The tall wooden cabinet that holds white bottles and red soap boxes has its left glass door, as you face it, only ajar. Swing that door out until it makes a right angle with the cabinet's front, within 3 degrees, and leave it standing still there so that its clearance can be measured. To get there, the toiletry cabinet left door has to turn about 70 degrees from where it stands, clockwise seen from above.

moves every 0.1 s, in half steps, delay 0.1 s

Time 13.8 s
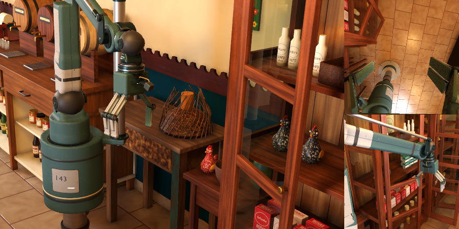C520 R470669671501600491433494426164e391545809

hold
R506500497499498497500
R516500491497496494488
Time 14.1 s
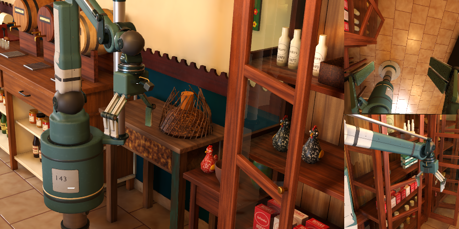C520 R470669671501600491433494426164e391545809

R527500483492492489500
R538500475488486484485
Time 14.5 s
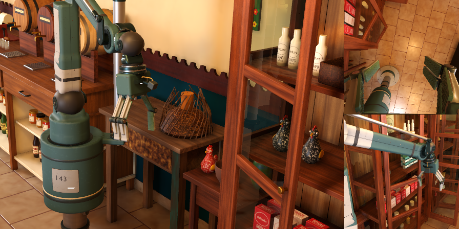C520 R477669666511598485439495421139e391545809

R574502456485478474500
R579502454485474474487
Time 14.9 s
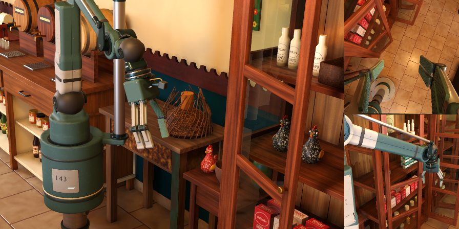C520 R494670657531593479453496412115e394545804

R594506449490472476500
R596508450493470480487
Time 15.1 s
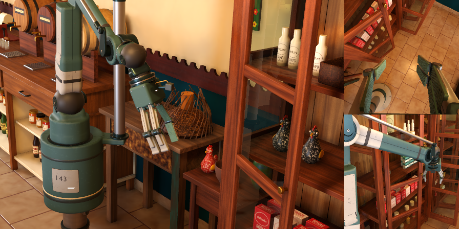C520 R504671651541589480463496407102e397546798

R599510452495470484500
R599512452497470489487
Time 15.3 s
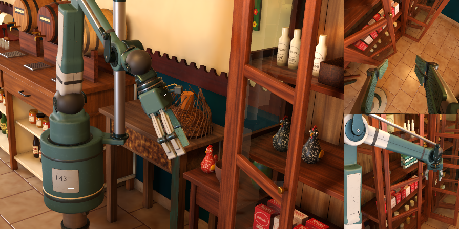C520 R514672646548586483473496404090e402547789

R601514457499470493500
R602518460501470494487
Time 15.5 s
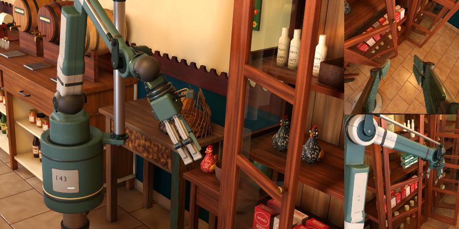C520 R525673640552585488485496401078e408550779

R603520465501470494500
R603524470500470496487
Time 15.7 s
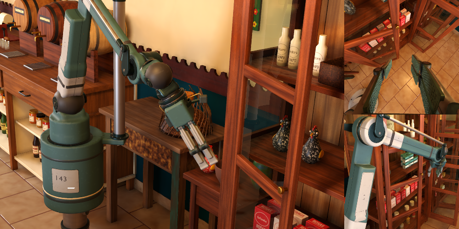C520 R537675636554584495496497400065e415554769

R603528474500470496500
R605534480503470495488
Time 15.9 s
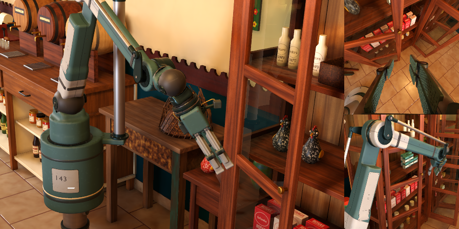C520 R548678633554584502508497400053e422558760

R594534487503472495500
R579534493503476495500
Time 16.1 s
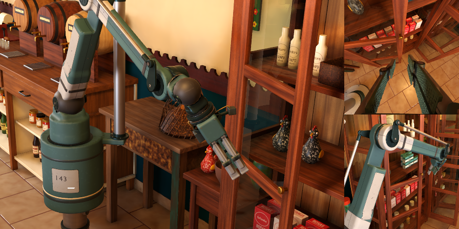C520 R559682631554583509519499402041e430565751

R564528500502480496500
R549524502502486496500
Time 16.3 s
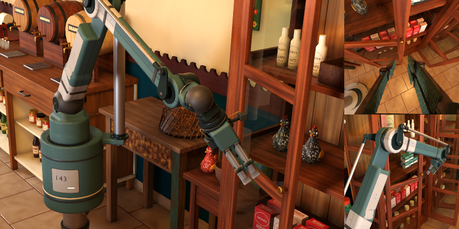C520 R567685630554583515528499404041e437570744

R533516502502490496500
R522512501501494498500
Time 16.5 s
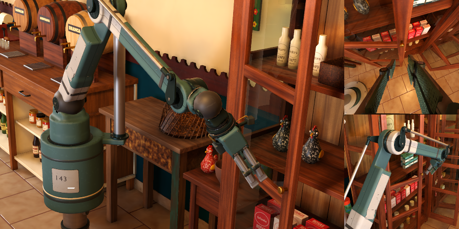C520 R572687631554582519532500405041e441574740

R514508503501496498500
R505504503
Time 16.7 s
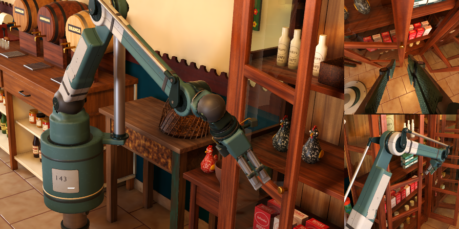C520 R574689631553582520535500406041e443576738

R502502501
R502500501
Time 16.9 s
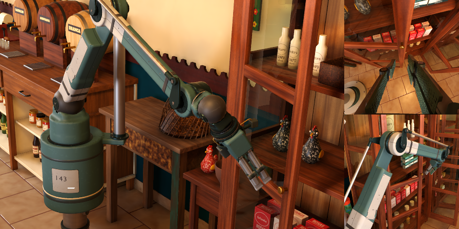C520 R575689631554582520535500406041e443577738

hold
hold
R502502501
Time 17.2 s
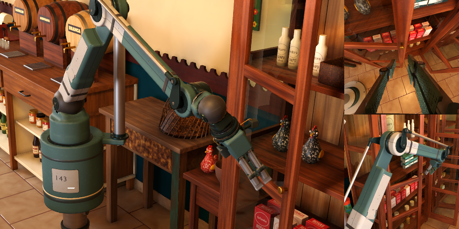C520 R575689631554582520535500406041e443577738

R513510505
R531522510
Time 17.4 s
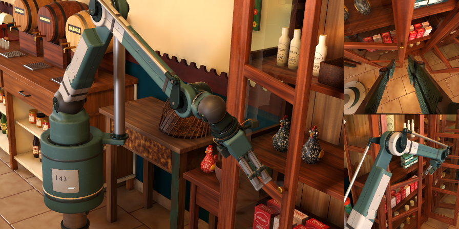C520 R575689631554582520535500406041e444577738

R551540519
R561550522497500501500
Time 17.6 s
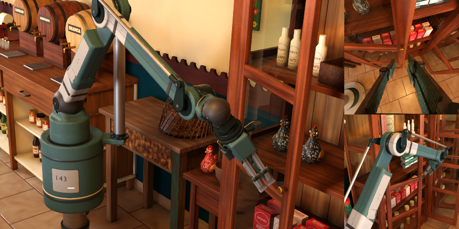C520 R580693633554582520535500406041e445578737

R556544519
R542532516
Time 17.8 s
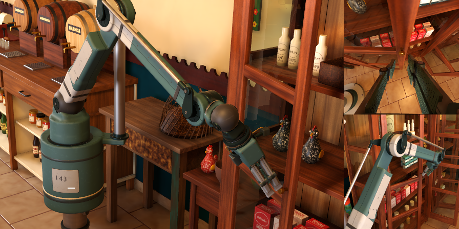C520 R587698635554582520535500406041e450581736

R527522510
R520514509
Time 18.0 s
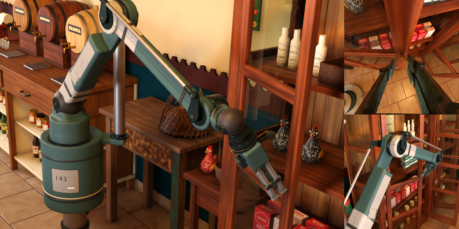C520 R591702637554582520535500406041e453583736

R511508504
R508506502
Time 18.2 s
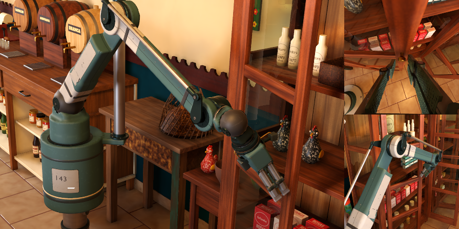C520 R593703637554582520535499406041e454584736

hold
hold
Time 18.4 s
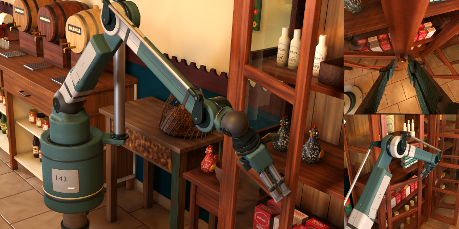C520 R593703638554582520535499406041e455584736

R500500500500500500460
hold
hold
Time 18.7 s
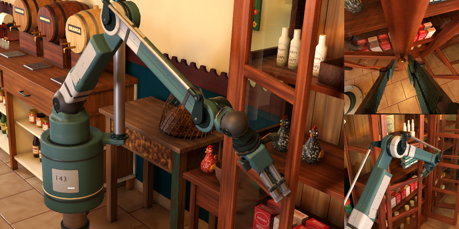C520 R593703638554582519535499406041e455584736

hold
hold
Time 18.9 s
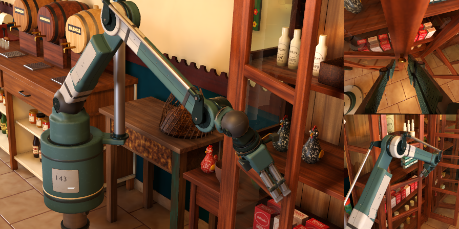C520 R593703638554582520535499406041e455584736

hold
hold
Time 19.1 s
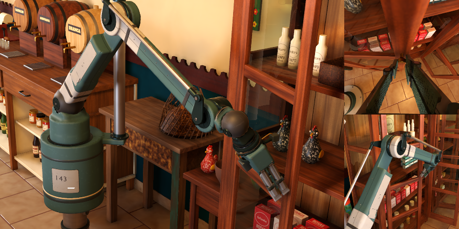C520 R593703638554582520535499406025e455584736

hold
R489500496500502500500
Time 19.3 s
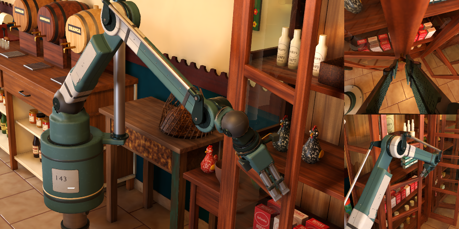C520 R593703638554582520535499406025e455584736

R473500492500506500500
R454500489500512500500
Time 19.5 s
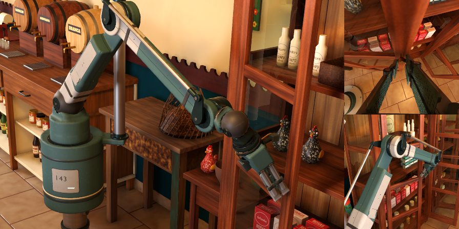C520 R593703637554582519534499406025e454584736

R439500487500516500500
R420500488499520502500
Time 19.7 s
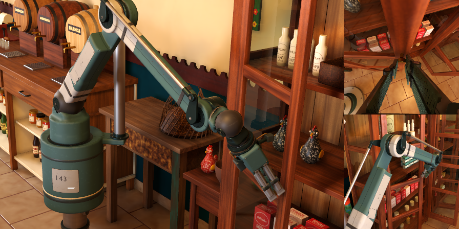C520 R588703636555582517530499405025e451581737

R406500488499524502500
R401500494499524502500
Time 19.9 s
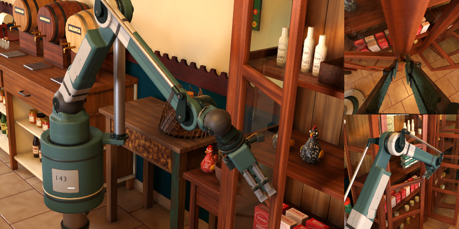C520 R580704635556582512521499402025e446577740

R401500498500522500500
R401498503501522503500
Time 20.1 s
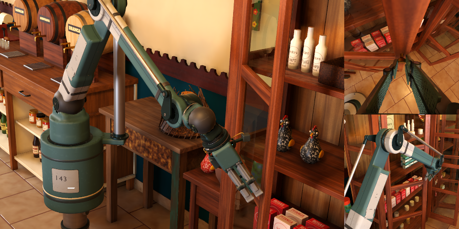C520 R569704634557582505510498401025e440571744

R402498508503522504500
R404498514503522504500
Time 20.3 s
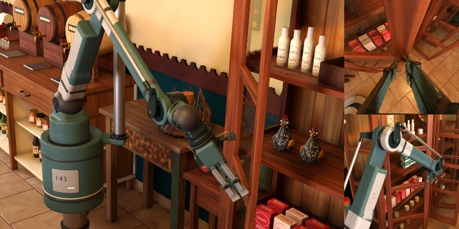C520 R557704635558581499500498400025e433566749

R404498518502524501500
R403498523502524501500
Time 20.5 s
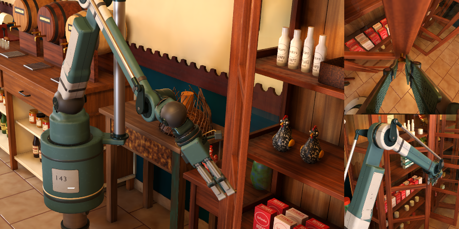C520 R547704636557582493490498401025e427562755

R405498528502522501500
R408498532502522501500
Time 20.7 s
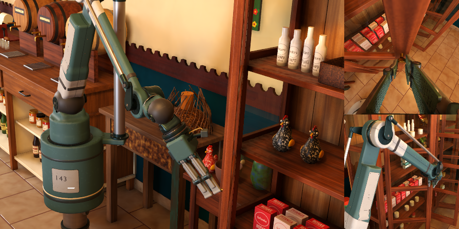C520 R536704639556582486479498402025e421558761

R409498537504522502500
R412498541504522502500
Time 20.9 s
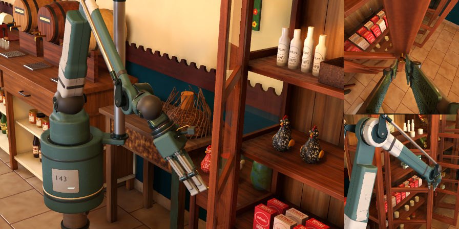C520 R526704643555581481469498405025e416554768

R413498546502524501500
R418498551502524501500
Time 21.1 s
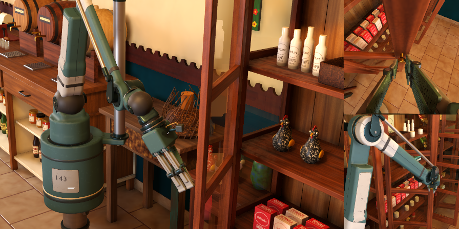C520 R516704647552582476460499408025e411551775

R419498556502524501500
R422498560502522501500
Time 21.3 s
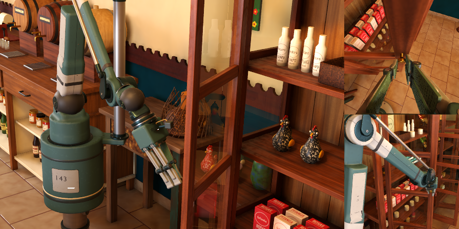C520 R507704653550581470450498413025e405549784

R425498562502522501500
R435500560503520499500
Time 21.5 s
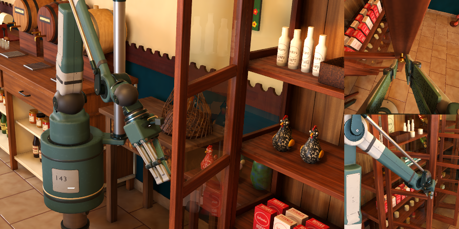C520 R498704660546581465441498419025e400547793

R444500556504518500500
R453500549504514500500
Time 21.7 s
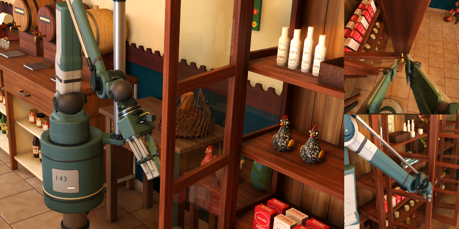C520 R491704667543581460434498425025e395546801

R461500542504512502500
R471500532502510501500
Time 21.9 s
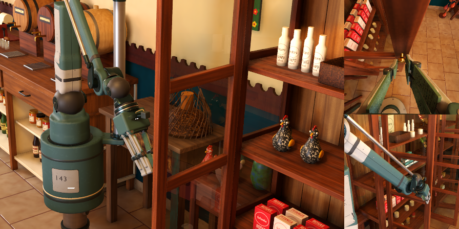C520 R486704673540582458429499430025e391545808

R480500523502506501500
R488500514502504501500
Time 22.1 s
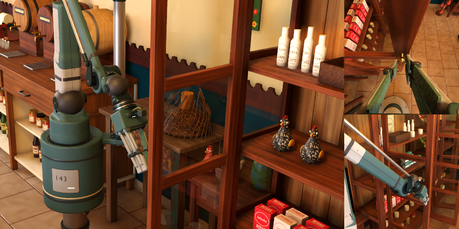C520 R482704677538582456426499433025e388545813

R492500507
hold
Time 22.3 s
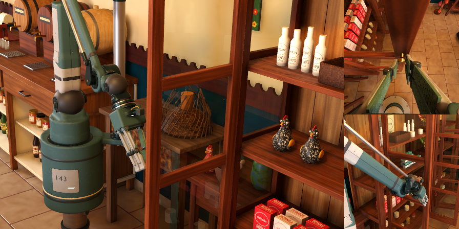C520 R481704679537582456424499435025e387545815

hold
hold
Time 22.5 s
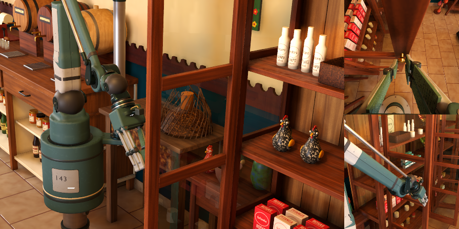C520 R480704680537582456424499435025e386545816

R500500500500500500500
hold
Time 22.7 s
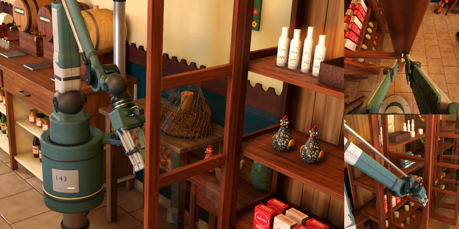C520 R480704680537582456424499435025e386545816

hold
hold
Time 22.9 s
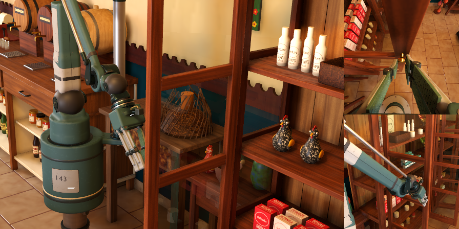C520 R480704680537582456424499435025e386545816

R500500500500500500500
hold
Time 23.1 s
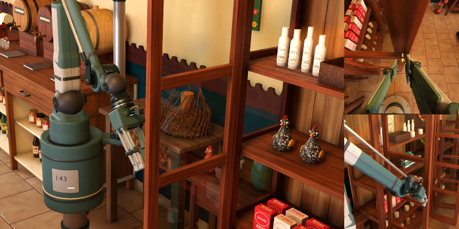C520 R480704680537582456424499435025e386545816

hold
hold
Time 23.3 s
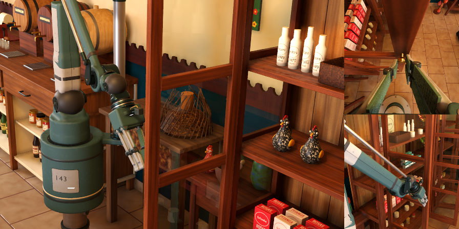C520 R480704680537582455424499435025e386545816

R501500498500500500524
hold
hold
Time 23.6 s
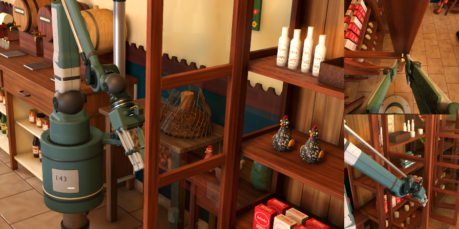C520 R480704680537581455424499435025e386545816

hold
hold
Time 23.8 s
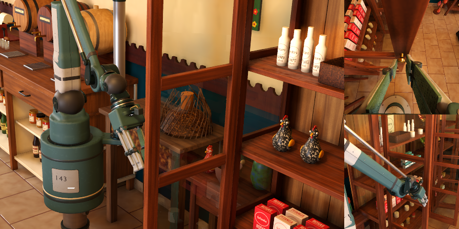C520 R480704680537581455424499435037e386545816

hold
R503500499500500500518
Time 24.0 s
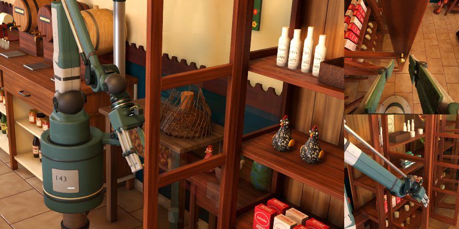C520 R480704680537582455424499435049e386545816

R495494504502498501500
R486484513502498501538
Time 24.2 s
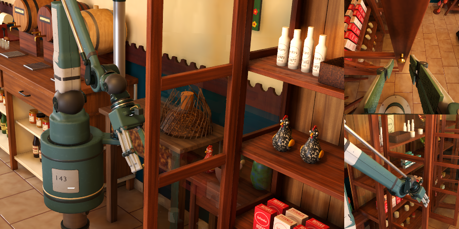C520 R480704680537582455424499435061e386545816

R473472529
R463462543502500501540
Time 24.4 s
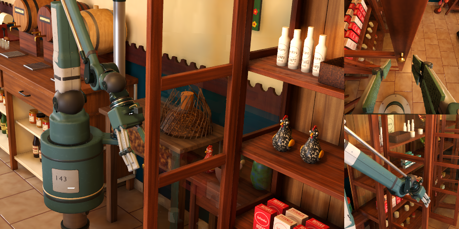C520 R479702681537582456424499435080e384545819

R452456556504500505532
R447454560504500505500
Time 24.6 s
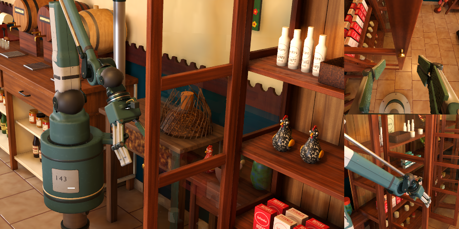C520 R475698686536583457424499435114e379547828

R450456559505500503532
R455460553504500502500
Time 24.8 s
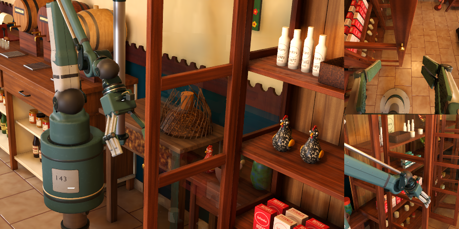C520 R469692692535584459424499435131e372549840

R465468540503500504500
R471478532
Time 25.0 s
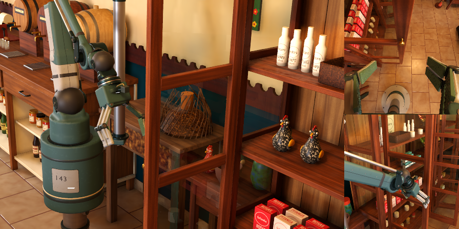C520 R464688699534585460424500435163e366553851

R482486520502500501500
R489490512
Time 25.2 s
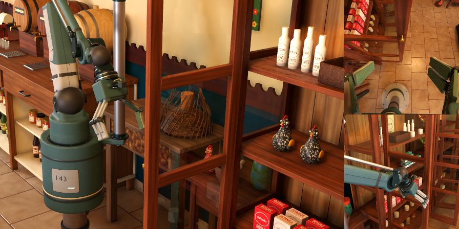C520 R461685702533586461424499435164e362555858

R495496504
hold
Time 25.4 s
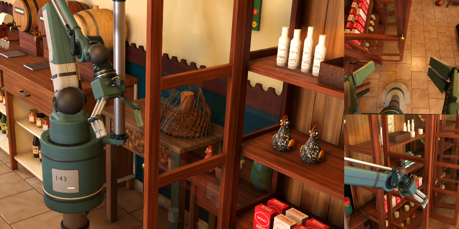C520 R459684704533586461424500435164e361557860

hold
hold
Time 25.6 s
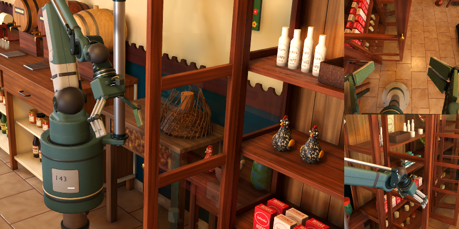C520 R459684704533586461424500435164e361557861

hold
hold
